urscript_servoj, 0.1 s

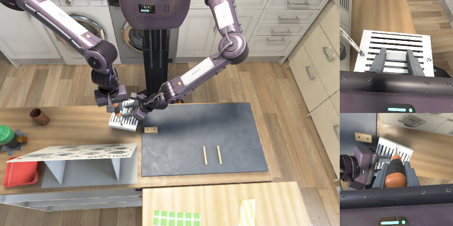R joints 117 35 -127 107 -64 15 -35, 468 -173 244, 0 0 -100, 23 -97 0, 29. L joints 77 13 -122 84 -10 17 -117, 400 -156 103, -16 -76 -63, -98 21 0, 39. Torso joints 897. Base. Camera 916 -11 1000, -48 6 -87, 6 100 4
servoj([2.0419, 0.6105, -2.2184, 1.8707, -1.1161, 0.2553, -0.6117]) # right
rq_move(188) # right
servoj([1.3429, 0.2213, -2.1362, 1.4606, -0.1662, 0.2888, -2.0491]) # left
rq_move(164) # left
set_torso([0.897])
set_base([0.000, 0.000, 0.0000])

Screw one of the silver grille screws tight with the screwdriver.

servoj([2.0371, 0.6101, -2.2121, 1.8689, -1.1190, 0.2544, -1.0595]) # right
rq_move(255) # right
servoj([1.3392, 0.2175, -2.1393, 1.4547, -0.1689, 0.2863, -2.0491]) # left
rq_move(186) # left
set_base([0.000, 0.000, 0.0001])
